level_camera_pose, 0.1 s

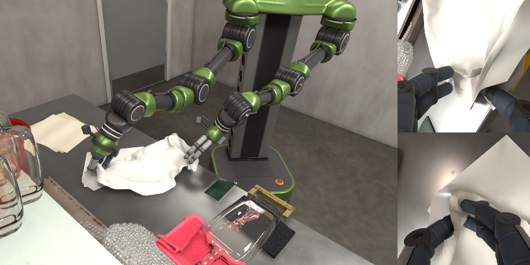R -271 605 691, -33 93 18, 40 -4 92, 0, tips 0 -4 146, 12 5 148, -12 4 147. L 17 609 770, -65 56 -51, 6 70 71, 26, tips 0 22 145, 12 -21 146, -12 -21 146. Camera 1403, 4 55 84, 100 -7 0
R432651423467593518540496592000t500500500i500500500m500500500 L504652442435556449506570571026t500500500i500500500m500500500

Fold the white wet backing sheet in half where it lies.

Rt500517491i500485492m500488494 L502653443434556449506571571026m500499500
